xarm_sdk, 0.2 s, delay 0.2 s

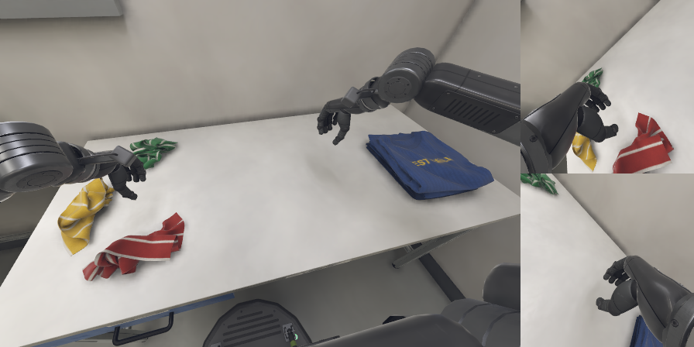R 492 -308 1037, 0 0 -100, 97 26 0, 40, tips 15 19 124, 21 74 125, 4 74 126, -12 75 122, -27 76 109. L 440 220 996, 0 0 -100, -100 9 0, 40, tips 15 -19 124, 21 -74 125, 4 -74 125, -13 -75 121, -27 -77 109. Base. Head -12 45. Camera 98 -16 1363, 65 -15 -74, -21 -98 1
right.set_servo_cartesian([491.7, -307.7, 1036.6, 179.9, 0.2, 104.9])
right.set_gripper_position(351)
right.move_thumb(15.1, 19.4, 124.4)
right.move_index(20.9, 74.0, 125.3)
right.move_middle(4.2, 74.0, 125.5)
right.move_ring(-12.4, 74.8, 121.6)
right.move_little(-27.2, 76.3, 109.0)
left.set_servo_cartesian([439.6, 219.9, 995.7, 179.9, -0.3, -94.9])
left.set_gripper_position(352)
left.move_thumb(15.1, -19.4, 124.4)
left.move_index(20.7, -74.3, 125.0)
left.move_middle(4.1, -74.0, 125.1)
left.move_ring(-12.5, -74.9, 121.3)
left.move_little(-27.5, -76.8, 109.3)
base.move(0.0, 0.0, 0.0)
head.move(-11.9, 45.0)

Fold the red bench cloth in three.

right.set_servo_cartesian([491.3, -307.0, 1037.0, 179.8, 0.2, 104.9])
right.move_thumb(15.0, 18.9, 124.1)
right.move_index(20.9, 74.6, 125.1)
right.move_middle(4.3, 74.2, 124.7)
right.move_ring(-12.2, 75.1, 121.5)
right.move_little(-27.6, 75.6, 109.6)
left.set_servo_cartesian([439.3, 220.6, 995.7, 179.9, -0.2, -94.9])
left.set_gripper_position(351)
left.move_thumb(14.8, -18.9, 124.5)
left.move_index(20.6, -74.2, 125.0)
left.move_middle(3.9, -74.6, 125.2)
left.move_little(-27.5, -76.2, 109.5)
base.move(-10.1, 77.3, 1.2)
